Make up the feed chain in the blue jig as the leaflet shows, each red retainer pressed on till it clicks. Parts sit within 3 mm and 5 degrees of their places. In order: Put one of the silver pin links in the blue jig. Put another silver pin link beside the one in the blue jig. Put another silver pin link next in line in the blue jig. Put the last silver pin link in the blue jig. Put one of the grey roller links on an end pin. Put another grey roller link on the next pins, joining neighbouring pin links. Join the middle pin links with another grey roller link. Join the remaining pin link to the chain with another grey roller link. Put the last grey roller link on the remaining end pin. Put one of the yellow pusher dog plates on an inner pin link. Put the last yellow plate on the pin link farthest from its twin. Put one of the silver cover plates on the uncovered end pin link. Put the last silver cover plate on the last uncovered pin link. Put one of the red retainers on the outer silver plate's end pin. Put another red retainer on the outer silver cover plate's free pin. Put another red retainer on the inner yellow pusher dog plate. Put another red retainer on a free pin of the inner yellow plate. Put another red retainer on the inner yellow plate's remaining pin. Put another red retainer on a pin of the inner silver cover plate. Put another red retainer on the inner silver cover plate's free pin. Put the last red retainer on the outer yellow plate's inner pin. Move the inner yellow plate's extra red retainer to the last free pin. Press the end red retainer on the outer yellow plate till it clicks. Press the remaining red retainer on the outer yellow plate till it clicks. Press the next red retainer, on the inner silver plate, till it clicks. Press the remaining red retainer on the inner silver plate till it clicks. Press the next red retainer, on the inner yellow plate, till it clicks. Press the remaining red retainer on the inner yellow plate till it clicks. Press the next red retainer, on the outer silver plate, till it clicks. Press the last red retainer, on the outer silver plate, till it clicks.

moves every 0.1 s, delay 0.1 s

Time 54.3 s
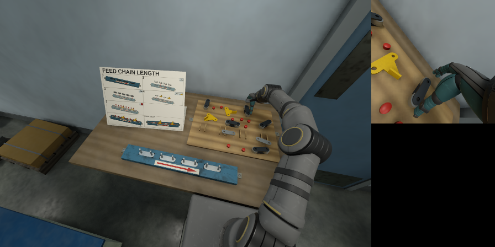C550 R590647404501600500509500600081t513489603i520589605m506590605e576583302 E513550

hold
R501502499
R500504499500500501500
R500509499
R500512499
R500513499
R500513499
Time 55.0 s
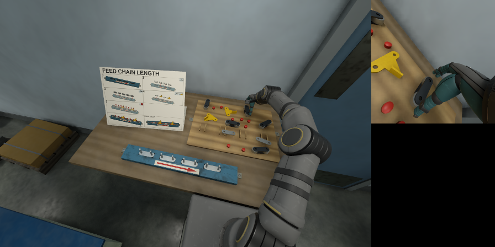C550 R590650404500600500509500600081t513489603i520589605m506590605e577585302 E513550

R500510499
R500508500t500504501i500497501m500497500
R500505500t500510501i500492501m500492500
Rt500513501i500488501m500488500
Rt500508501i501496500m500499500
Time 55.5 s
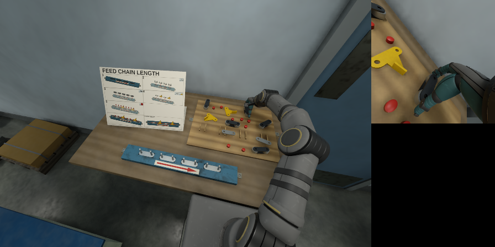C550 R590654404500600500509500600081t513492604i519585606m505586605e577586303 E513550

R500501499t500504503i500501500m500502500
Rt501509503i500499501m500500501
Rt501511502i499494502m500496500
Rt501510502
Rt501511502i499491502m500495500
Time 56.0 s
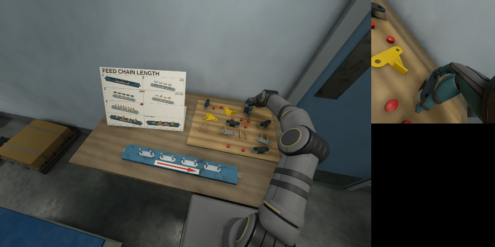C550 R590654403500600500509500600075t513496605i520585606m505581606e577585303 E513550

Rt501512502i499491502
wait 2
R496496498499497500500
R490490496500494500500
R479479491500489500500
R469469486500483500500
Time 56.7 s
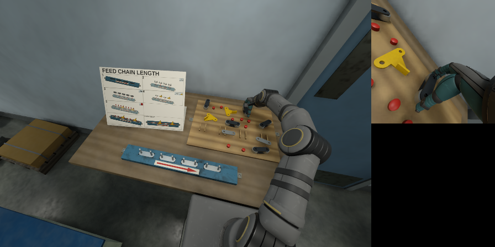C550 R584653402500600500503500600071t513498606i520584606m505580606e575585300 E513550

R457466480500477500500i499491501
R449469477500472500500t499507500i500497500m500498500
R444477474500469500500m500498499
R450486477499473501500t499490497i501505498
R468494485499483501500t500490497i501504498
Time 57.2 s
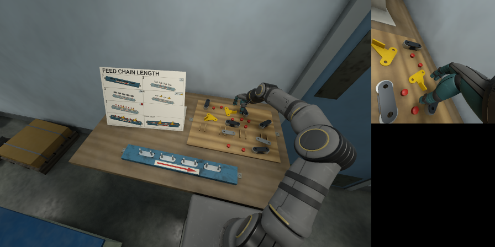C550 R569641394501600500470500595053t513510607i519576607m505576605e579575295 E513550

R486498494499492501500t500493498i501502498
Rt500500499i500498499
Rt500504500i500498500m500497500
Rt500501500i500498500m500500501
Rt500496500i500503500m500504500
Rt500489500i500509500m500511500
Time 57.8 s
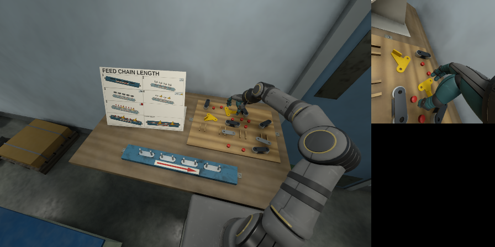C550 R563640392500600500460500592059t513504604i520577605m505575605e579574293 E513550

Rt500487499i500512499m500514500
Rm500510500
hold
hold
hold
hold
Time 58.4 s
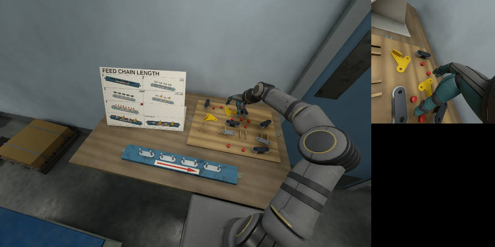C550 R563640392500600499460500592081t513490603i520589604m505589605e579574293 E513550

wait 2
R505499502500502500500
R513499506500504500500
R526500513500509500500
R538502519500513500500
R546509524501517500500
R547517524501517500500
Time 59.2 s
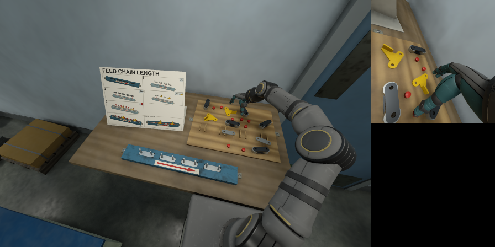C550 R570640395500600499468501595081t513490603i520589604m505589605e579577295 E513550

R538521520501514499500
R527520514500510499500
R514513508
R507506503
hold
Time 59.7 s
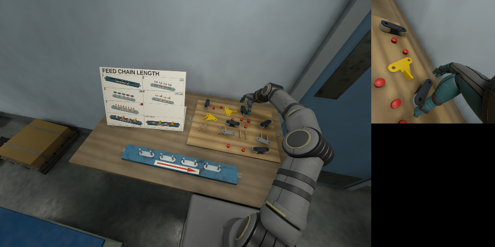C550 R584647403500600499486501599081t513490603i520589604m505589605e579586301 E513550

hold
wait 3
R500503500
R501507500
R501512499501501501500
R501515499
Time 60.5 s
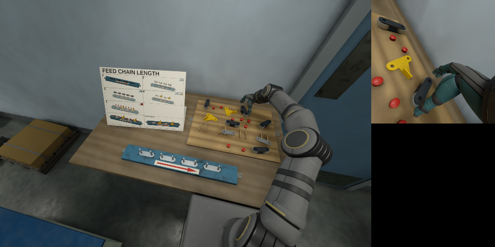C550 R585649403500600500486500599081t513490603i520589604m505589605e579587302 E513550

R501514499
R500511500500500500500t500502501i500494501m500498500
R500507500t500507501i500491501m500492500
R500504500t500511501m500488500
Rt500510501i500499500m500494500
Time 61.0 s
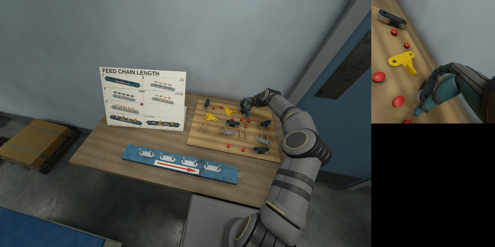C550 R585654403499600500487500599081t513492604i520584605m505587605e580588302 E513550

Rt500504502i500497501m500502500
Rt500508503i499493502m500501501
Rt500511502i499490502m500497501
Rm500496500
Rt500513502i500489501m500495500
hold
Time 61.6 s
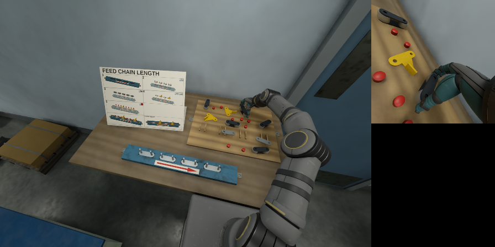C550 R585654403499600500487500599074t513495605i520583605m505581606e580588302 E513550

hold
hold
R500495500
R500488500
R498476499500499500500
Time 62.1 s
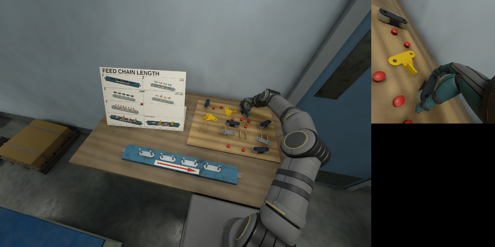C550 R585654403499600500487500599073t512496605i521582605m505580606e580588302 E513550

R496466498500498500500
R487461494500493500500
R477463489500487500500t502512502i498489501m500498500
R462472482500479500500
R452482477500474500500
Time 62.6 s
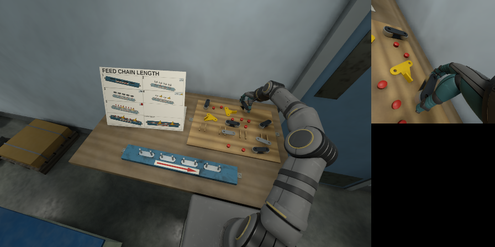C550 R581642401500600500480500598073t512496605i521582605m505580606e579582299 E513550

R443491474500469500500
R439496472500467501500
R438498471500466501500e507499494
R437499471500465501500
R437499471500465500500
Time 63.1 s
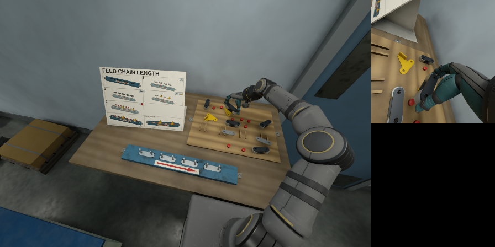C550 R556638390500600500437500578073t513496605i520582605m505580606e581577294 E513550

R437499471500465500500
R437499470499466501500
R437499471499468501500
R437499471499473501500
R437499471500479500500
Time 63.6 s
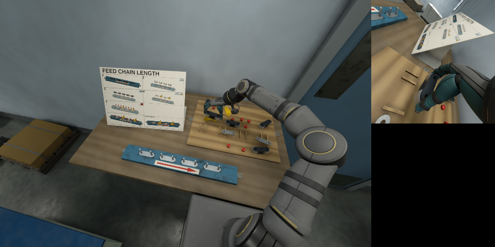C550 R532637379500600500410500543073t513496605i520582605m505580606e580578296 E513550

R437499470500487500500
R437499470500493500500
R437499470
R438498471
R438498471
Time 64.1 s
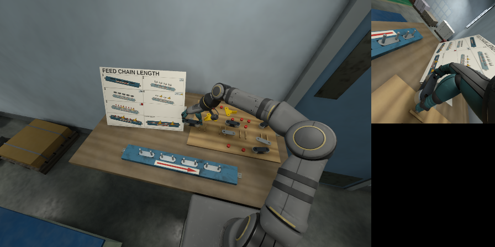C550 R505638367500600500403500524073t513496605i520582605m505580606e572575298 E513550

R438498471
R438499471e471491504
R439499471i498489501m502498500e469493504
R438499471e466494504
R438498471e461493502
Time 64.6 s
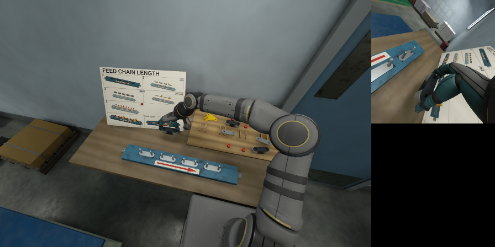C550 R476638354500600500403500525073t513496605i520582605m505580606e557569300 E513550

R438498471e459494501
R439498471e458496500
R444499473500500501500e460498499
R451500477e464500498
R464503483
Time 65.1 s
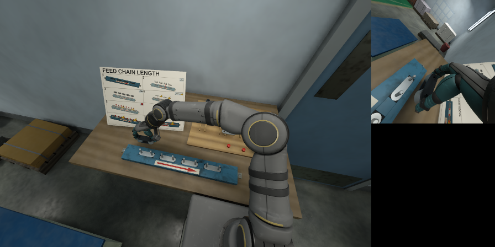C550 R453638343500600499403500524073t513496605i520582605m506580606e543568301 E513550

R477504488t500511502
R489504494
R495501497
hold
hold
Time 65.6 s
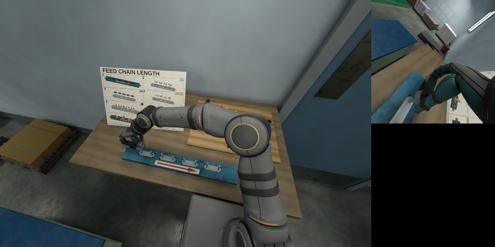C550 R442639338500600499403500525073t513495605i520582605m506580606e535568300 E513550

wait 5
R502498500
hold
hold
hold
hold
R502500500501500500500
R502502500502500500500
R502504499
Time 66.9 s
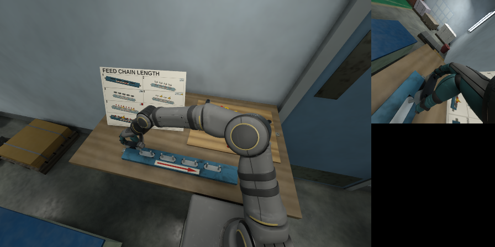C550 R442639338500600500403500525073t513495605i520582605m506580606e535568300 E513550

R502506499502500499500
R502506499
R502506500
R501506500
R501506500
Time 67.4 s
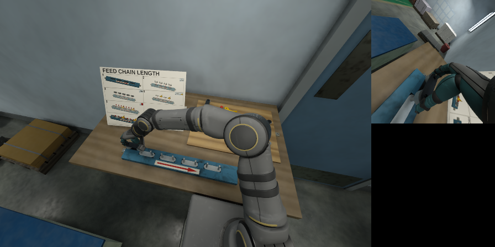C550 R443642338501600502403500525073t513495605i520582605m506580606e534568300 E513550

R501507500t502511502m500498500
R501507500
R501506500
R501506500
R502506500
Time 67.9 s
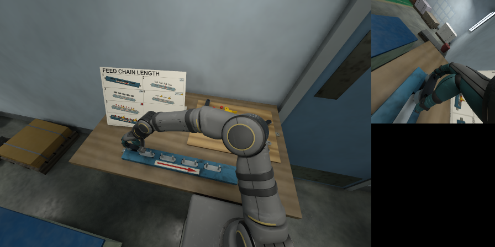C550 R443645338501600502403500525073t513495605i520582605m505580606e534569301 E513550

R502506500
R501506500
R501506500
R501505500
R501504500t499511502
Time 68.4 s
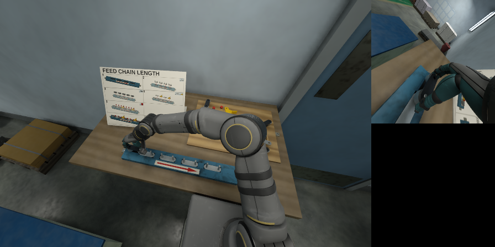C550 R443649338501600502403500525073t514495605i520582605m505580606e533570301 E513550

hold
hold
hold
R502499500t500510502
R502501500t500505501i499495501m500499500
Rt501500500i500501500m500501500
